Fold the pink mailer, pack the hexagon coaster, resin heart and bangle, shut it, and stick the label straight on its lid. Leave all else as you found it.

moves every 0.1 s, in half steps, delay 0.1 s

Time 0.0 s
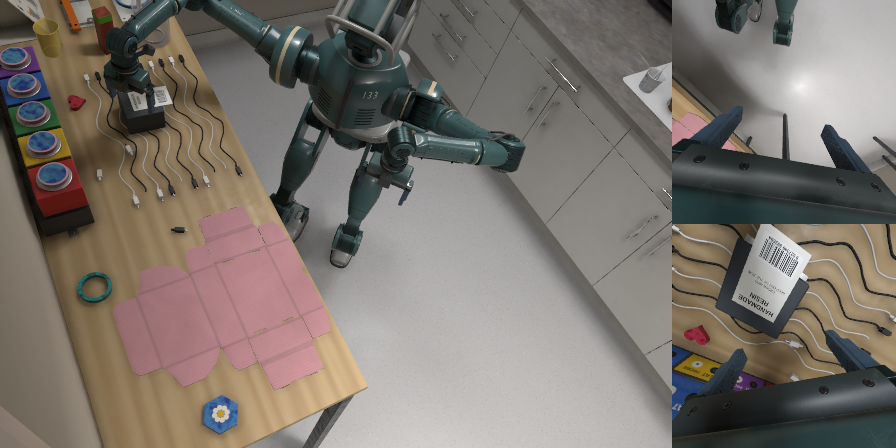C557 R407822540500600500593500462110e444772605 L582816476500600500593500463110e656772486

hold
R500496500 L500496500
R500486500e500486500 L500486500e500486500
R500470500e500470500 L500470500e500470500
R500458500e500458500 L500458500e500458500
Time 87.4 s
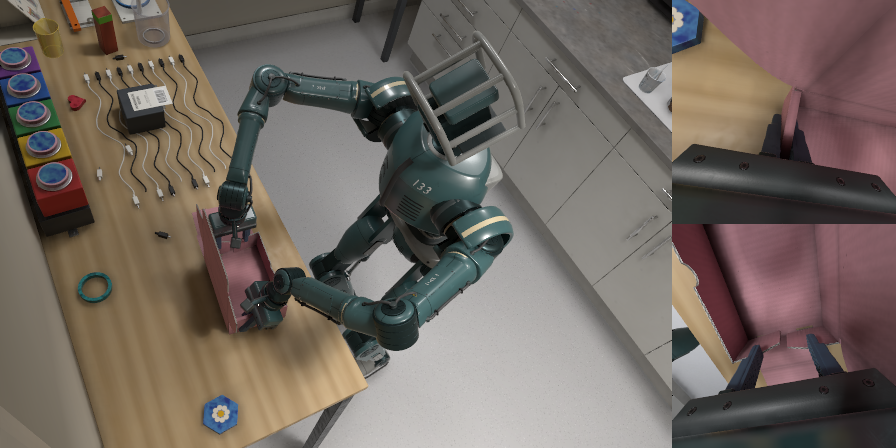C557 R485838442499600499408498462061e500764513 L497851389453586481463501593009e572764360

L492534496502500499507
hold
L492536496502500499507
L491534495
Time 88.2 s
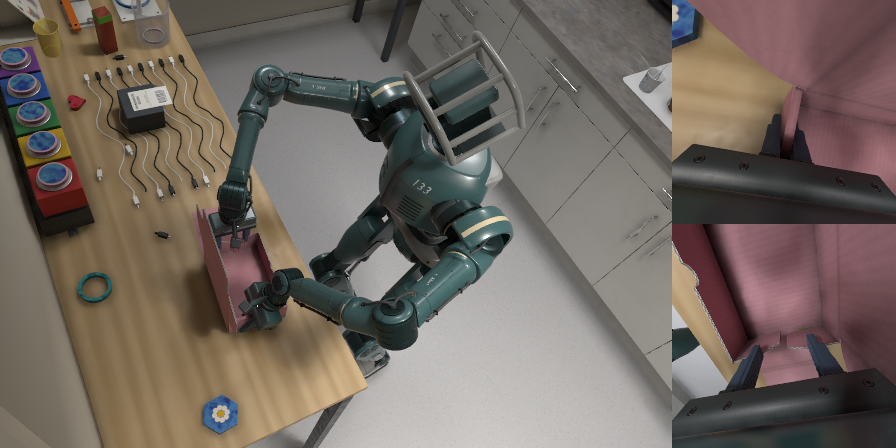C557 R485838442499600499408499462061e500764513 L497852389455588482463500593010e572765360

hold
L489532493492500503514
L489532493487500500500
L489532493484500500500
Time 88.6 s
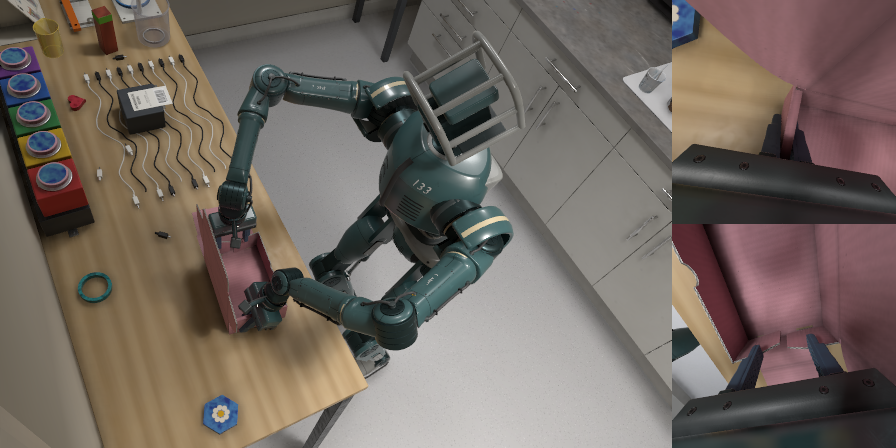C557 R485838442499600499408499462061e500764513 L497852389456588481463502593013e572765360

L486532495483498501500
L486532495487498503500
L485534497491498505500
L485536497491496505500
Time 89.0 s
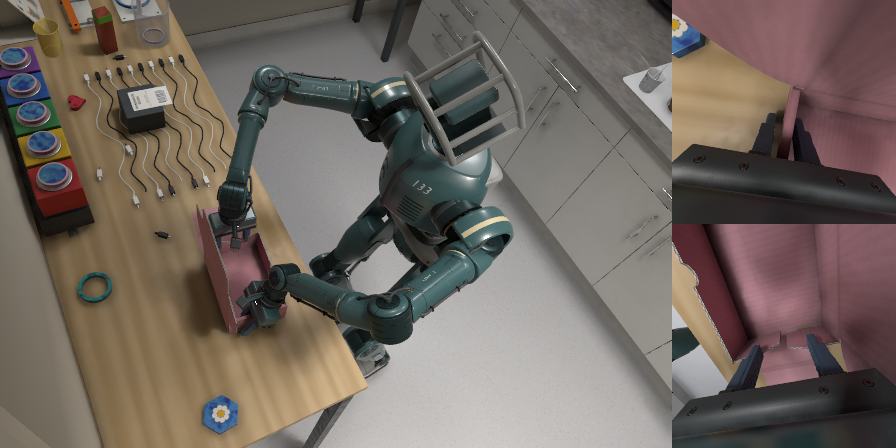C557 R485838442499600499408499462061e500764513 L498853389459588475465510593024e569764363

hold
hold
hold
hold
R499494506502500496489 L488528497501494512476
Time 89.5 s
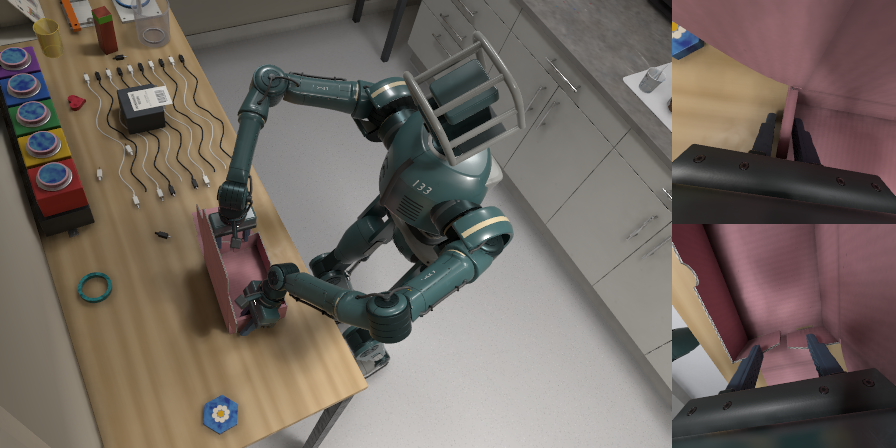C557 R485838442499600499408499462061e500764513 L497853389460588475465511593024e569764363

R499460511500506497500e502470516 L489520499508492514500
R489442531497534502500 L496512495508492514500
R483450559495564507500 L498502497505496513500
R481470579493584508500 L499500496500498510500
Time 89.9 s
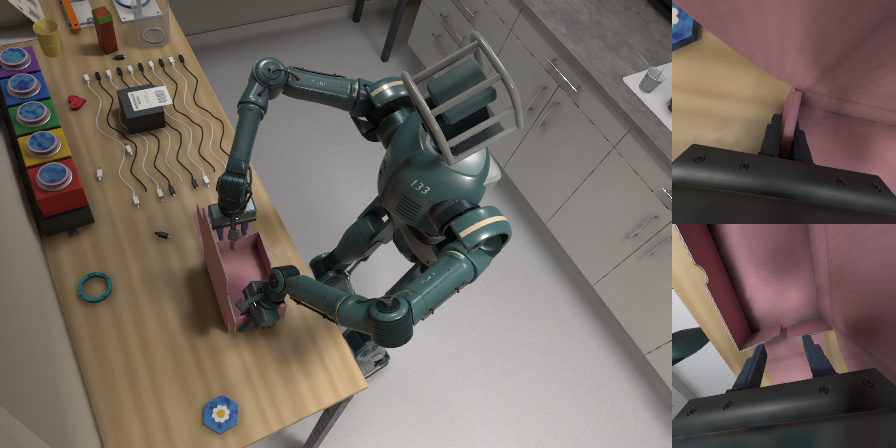C557 R484831445499600499404499472050e500759517 L497853390458589481463502593010e571764361

R477488584495592507500
R469514583498594501500
R458538579500594497500e509510554 L502506496
R451558577502594493500e505522539 L520506487498496504500
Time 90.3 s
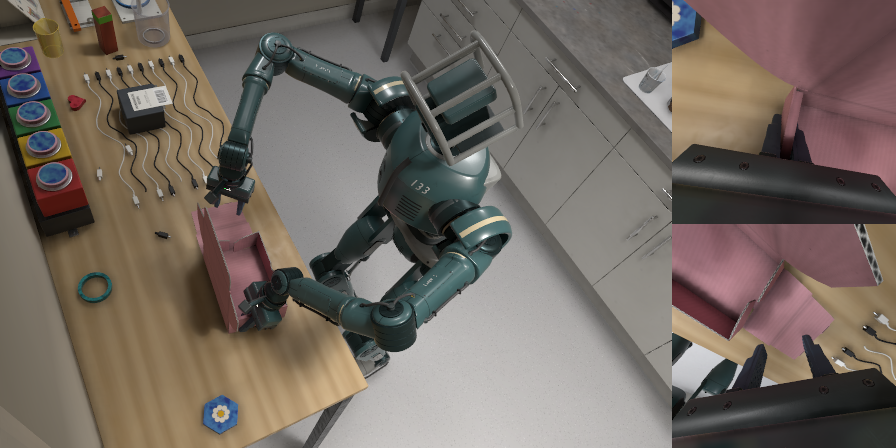C557 R480827463494600497407496536050e503757535 L497852389455587481462500592009e572764360

R452568571503588490500e503526526 L542506479498492504500
R464578554502568493500e500534516 L551508475497490502500
R476580534502544496500e496534501 L547508479497490502500
R490568516500520497500e494530492 L527514486
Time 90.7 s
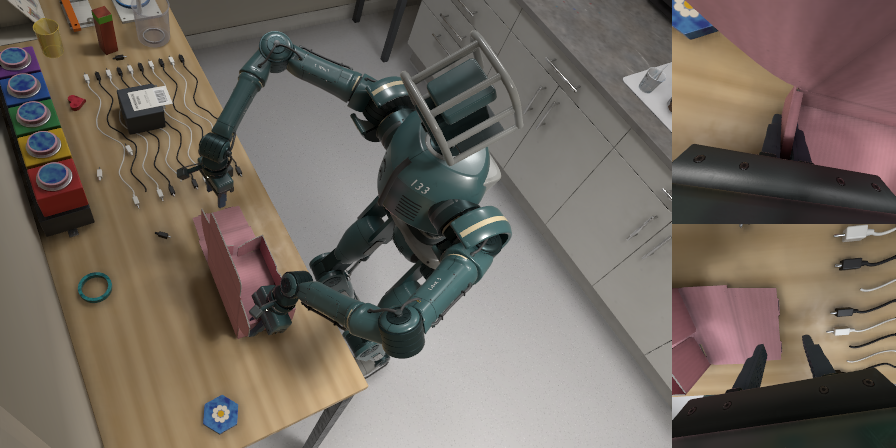C557 R470842478499600499446500584050e504762541 L504852386456587479456500590009e577763356

R497552502500506500500 L509518493
R500538500 L503518495500500503500
R500528500 L502516496502502509500
R499516498
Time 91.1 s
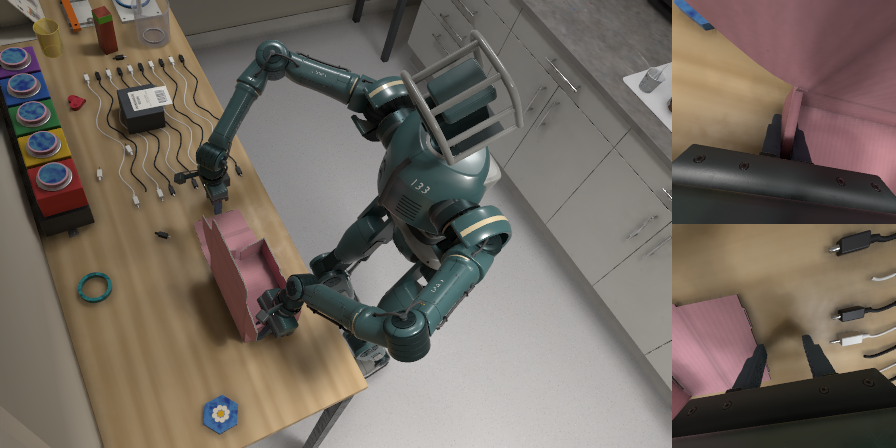C557 R469854481500600500455500589050e503767540 L507852384458588479454499589009e579763354

L502514496498502507500
hold
hold
R501506494
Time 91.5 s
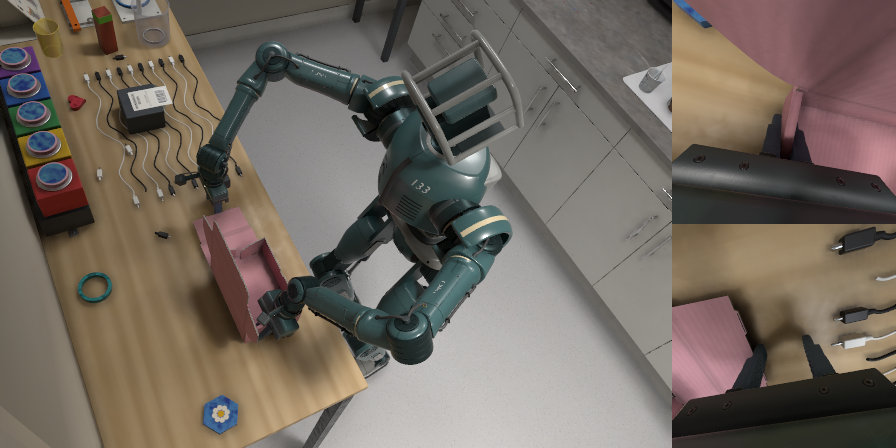C557 R469855481500600500455500589050e503768540 L507852384456588481454496589009e580764353

R501502489
R503504485500498500500
R505504483
R505504483
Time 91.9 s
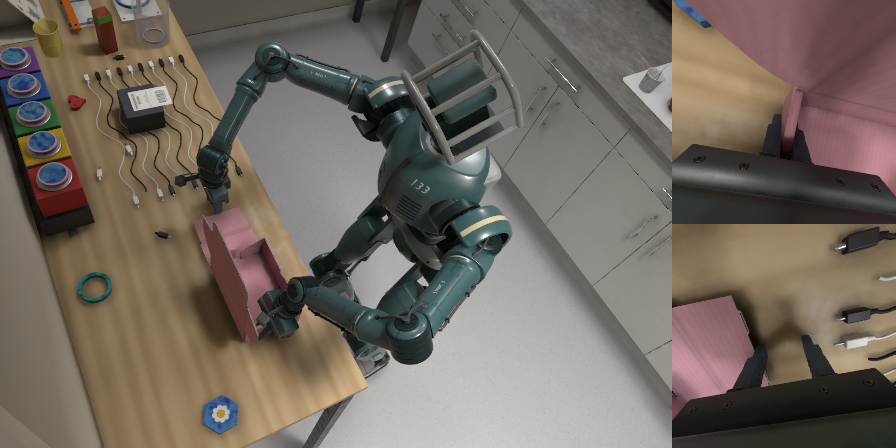C557 R469855480500600500454500589049e502768539 L507852384457588481454497589009e580764353

R506504482
R506496482495498497500
R508490481489498493500
R508484481473500485500
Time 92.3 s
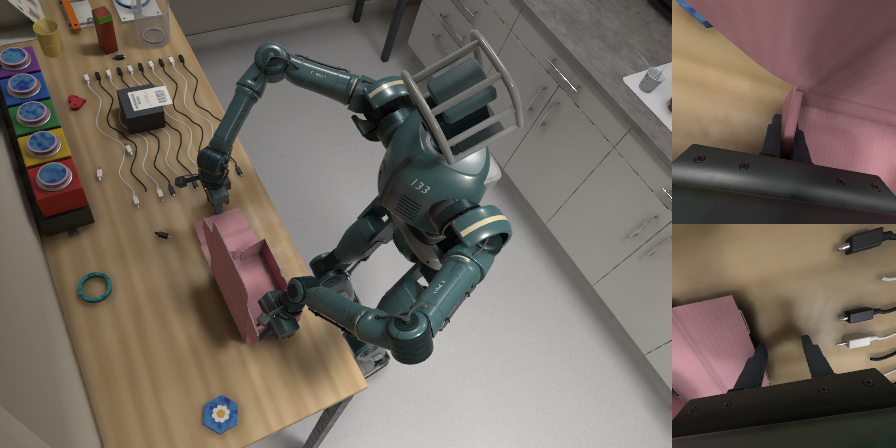C557 R469854479500600500454501589048e502768538 L508852383458588480453498588009e580764353

R511482479456500476500 L497512502
R515484473447500471500 L497512502496502508500
R517484466447500471500 L497512502495502507500
R518482461452500474500 L497512502495502507500
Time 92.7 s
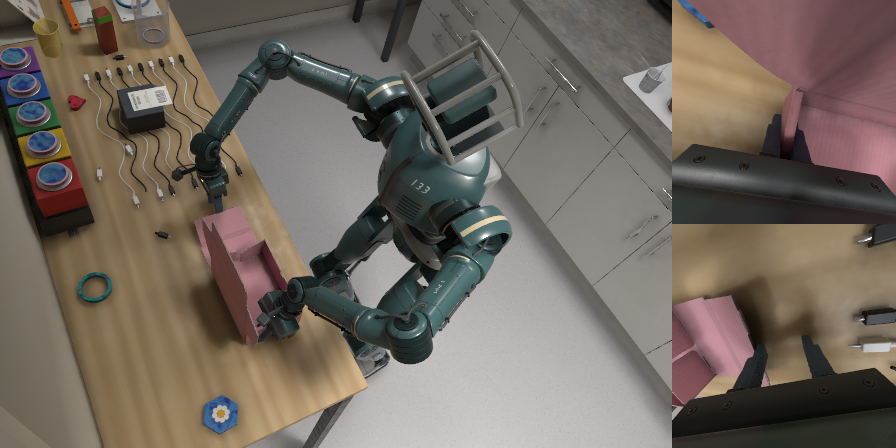C557 R471851476514595473456530585049e505773547 L508852383458588479453499588009e579763353

R519478460460500481500 L497512502493502508500
R517468466477504493500
R515454473493506508500
R511444476507508522500
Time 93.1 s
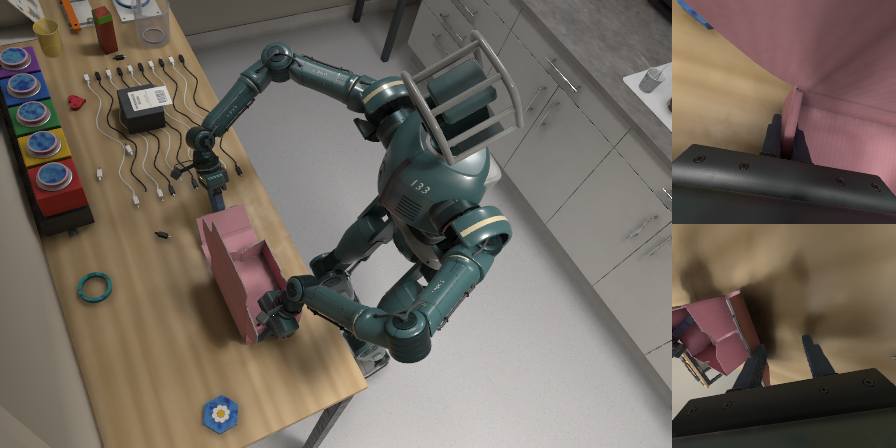C557 R474846469525582448462557573050e507778551 L508852383459588478454500589009e579763354

R511442476514510527500e505448509
R514458469504510518500e501466502
R519478462488508504500e501490502
R524498456471504489500
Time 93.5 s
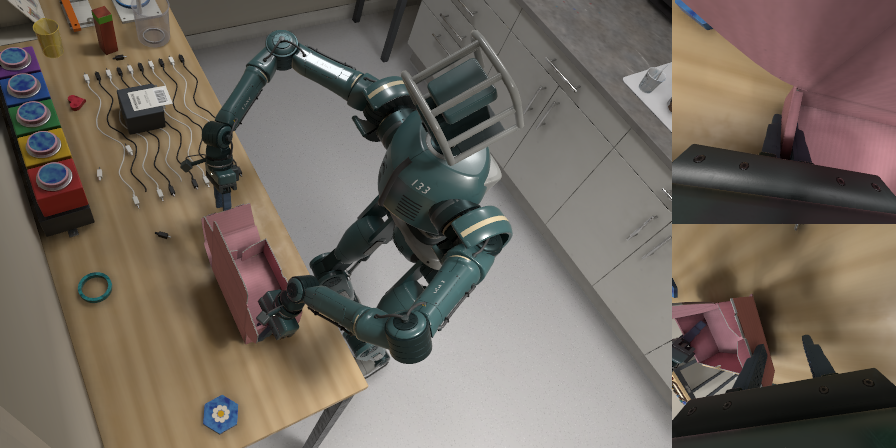C557 R477835463509587451459548578050e508769554 L508852384458588479454499589009e579763354

R527508451462500481500
R529522447460500478500
R530524441464500480500
R531514440
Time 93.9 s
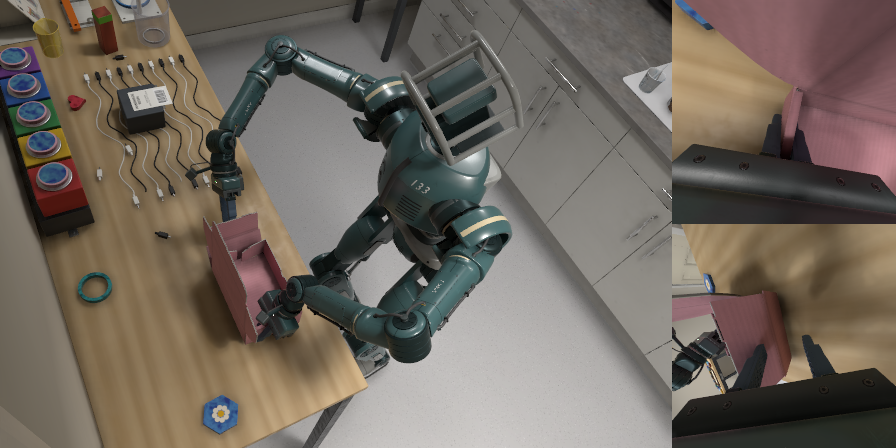C557 R483836453516571431467569564050e508776554 L508852384459588479454500589009e579763354

R533500441500500500500
R532498444517500509500
R527500451528500513500
R525506457539498520500
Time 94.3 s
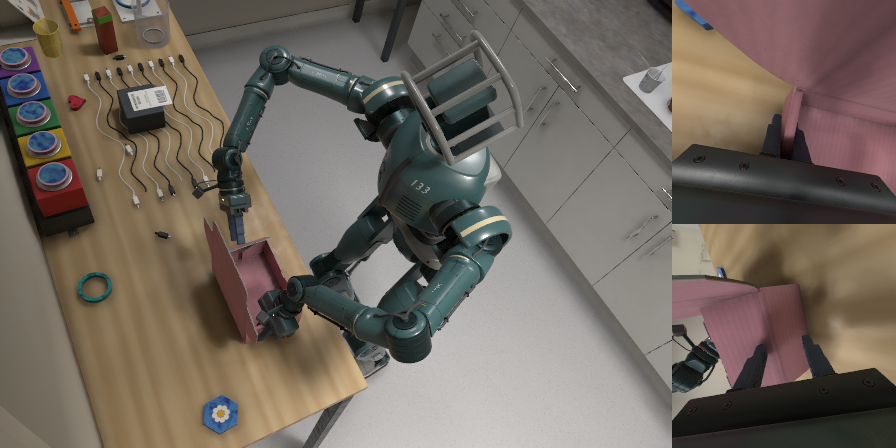C557 R489837441517568429468572562049e505777547 L508852384458588479455500589009e579763354

R518514468549498527500e480408394
R506520485555500531500
R496524498556502532500
R490528500546502533500
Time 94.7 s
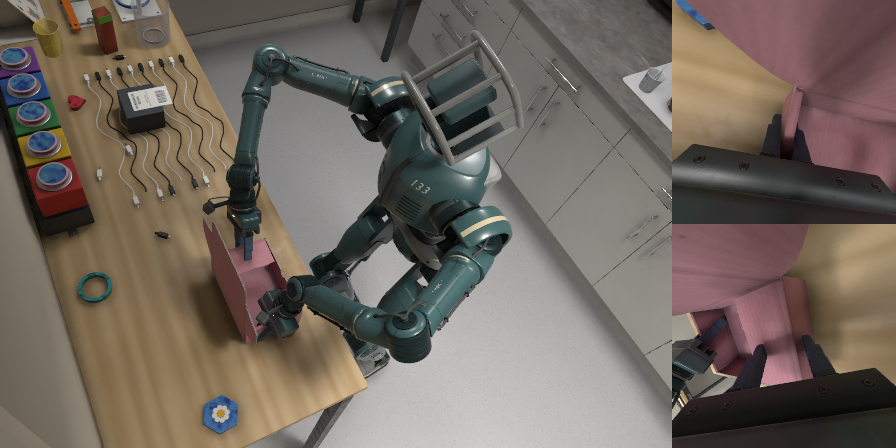C557 R493838434504589455458542580050e501760527 L508853384459588478454500589009e579763354

R484524500535502531500
R487516500519502521500
hold
hold
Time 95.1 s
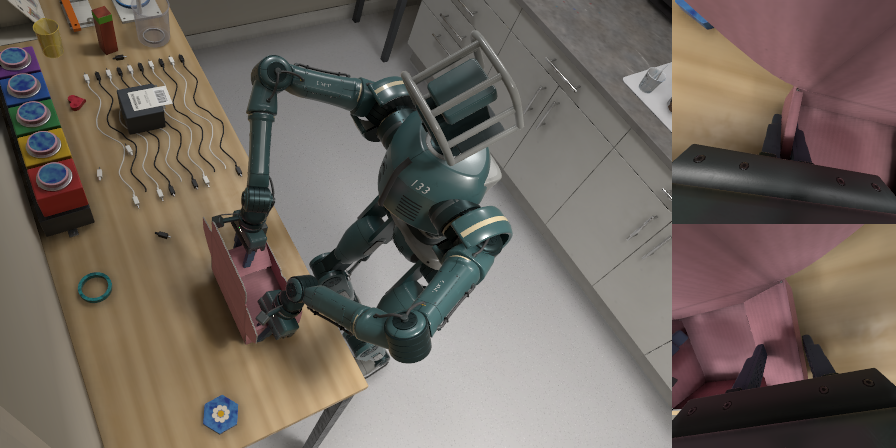C557 R492842433486597479454512588051e502752510 L508853384459589479454500589009e579763354

hold
R481516495505502519500e501508479
R463526486507502538500e500522464
R457528481498502540500e496534475
